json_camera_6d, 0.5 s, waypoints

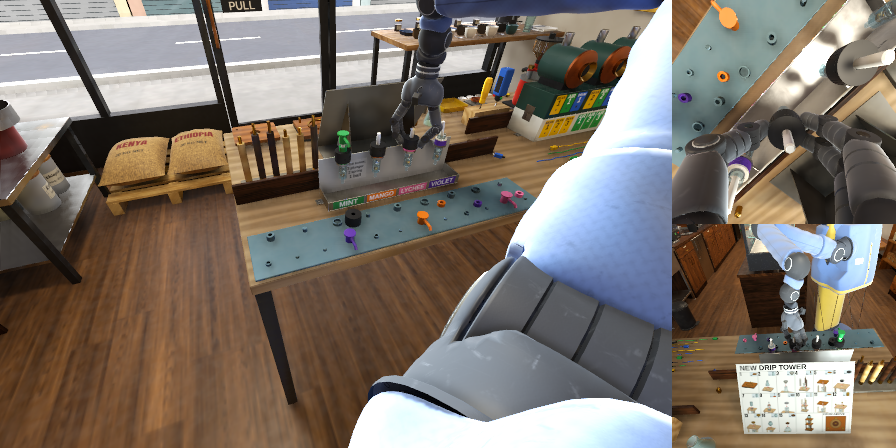R 230 -256 907, -4 74 67, -87 -36 35, 36, tips 0 -29 176, 15 30 178, -15 30 178. Base. Camera 1374, 0 -75 -66
{"arm": {"position": [0.230, -0.256, 0.907], "rotation": [-0.498, 0.566, -0.657, -0.866, -0.358, 0.348], "gripper": 0.036, "thumb": [0.000, -0.029, 0.176], "index": [0.015, 0.030, 0.178], "middle": [-0.015, 0.030, 0.178]}, "base": [0.000, 0.000, 0.000]}

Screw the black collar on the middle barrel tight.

{"arm": {"position": [0.228, -0.255, 0.907], "rotation": [-0.993, 0.073, -0.097, -0.121, -0.683, 0.720], "gripper": 0.022, "thumb": [0.000, -0.019, 0.173], "index": [0.015, 0.022, 0.176], "middle": [-0.015, 0.020, 0.176]}, "base": [0.000, 0.000, 0.000]}
